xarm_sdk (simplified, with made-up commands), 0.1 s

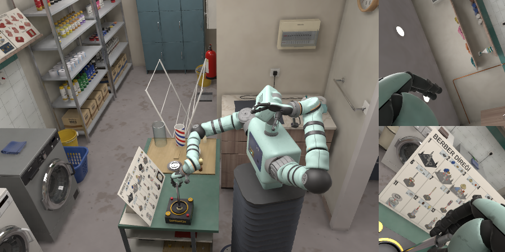R 485 -66 1110, 0 0 -100, 85 -53 0, 11, tips 10 26 104, 20 51 106, 5 48 104. L 155 257 1711, 81 55 -21, -58 69 -44, 81, tips 13 10 103, 18 -89 104, 3 -90 105. Base. Camera 548 1127 2340, -11 -81 -57, -98 17 -6
right.set_servo_cartesian([484.5, -66.3, 1110.0, -179.9, 0.1, 57.7])
right.set_gripper_position(114)
right.move_thumb(10.2, 26.1, 104.3)
right.move_index(20.2, 50.8, 105.9)
right.move_middle(5.2, 48.3, 104.2)
left.set_servo_cartesian([155.1, 256.9, 1711.0, -115.4, 60.6, -78.6])
left.set_gripper_position(850)
left.move_thumb(12.8, 10.4, 103.3)
left.move_index(17.8, -89.1, 104.2)
left.move_middle(3.4, -89.6, 105.2)
base.move(0.0, 0.0, 0.0)

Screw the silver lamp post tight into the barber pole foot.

right.set_servo_cartesian([484.7, -64.9, 1109.7, -179.9, 0.1, 57.7])
right.set_gripper_position(178)
right.move_thumb(11.3, 23.1, 104.3)
right.move_index(20.3, 54.5, 105.9)
right.move_middle(5.2, 52.3, 104.2)
left.set_servo_cartesian([155.6, 257.5, 1710.8, -115.4, 60.6, -78.6])
left.move_thumb(12.7, 10.3, 103.3)
left.move_index(17.8, -89.0, 104.3)
base.move(0.1, 0.1, 0.0)
